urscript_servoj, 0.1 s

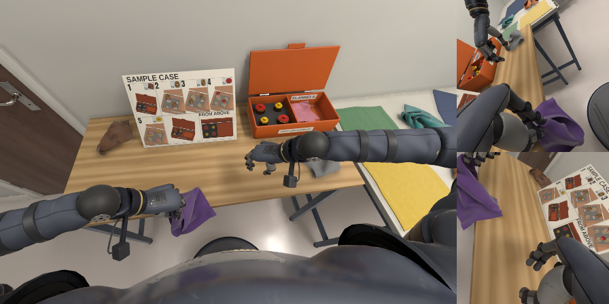R joints 68 65 -101 131 46 -38 25, 375 -151 974, 0 0 -100, 58 82 0, 34, tips 15 22 124, 24 71 126, 6 71 125, -10 40 66, -22 39 59. L joints 36 68 -76 141 50 -45 -2, 271 130 968, 0 0 -100, -26 97 0, 0, tips 17 -33 124, 25 -48 125, 6 -46 125, -10 -43 56, -22 -42 51. Torso joints 829. Base. Head -8 58. Camera 118 -9 1526, 52 -7 -85, -14 -99 0
servoj([1.1819, 1.1402, -1.7623, 2.2813, 0.8072, -0.6681, 0.4363]) # right
rq_move(164) # right
set_thumb([0.015, 0.022, 0.124]) # right
set_index([0.024, 0.071, 0.126]) # right
set_middle([0.006, 0.071, 0.125]) # right
set_ring([-0.010, 0.040, 0.066]) # right
set_little([-0.022, 0.039, 0.059]) # right
servoj([0.6275, 1.1868, -1.3307, 2.4656, 0.8763, -0.7898, -0.0367]) # left
rq_move(255) # left
set_thumb([0.017, -0.033, 0.124]) # left
set_index([0.025, -0.048, 0.125]) # left
set_middle([0.006, -0.046, 0.125]) # left
set_ring([-0.010, -0.043, 0.056]) # left
set_little([-0.022, -0.042, 0.051]) # left
set_torso([0.829])
set_base([0.000, 0.000, 0.0000])
set_head([-0.1385, 1.0132])

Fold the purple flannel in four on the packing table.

rq_move(163) # right
set_middle([0.007, 0.072, 0.125]) # right
set_ring([-0.010, 0.040, 0.065]) # right
servoj([0.6794, 1.1927, -1.3116, 2.4785, 0.9623, -0.8183, -0.0692]) # left
set_thumb([0.021, -0.077, 0.101]) # left
set_index([0.016, -0.028, 0.114]) # left
set_middle([0.003, -0.027, 0.112]) # left
set_ring([-0.010, -0.042, 0.056]) # left
set_little([-0.021, -0.042, 0.051]) # left
set_base([0.000, 0.000, -0.0001])
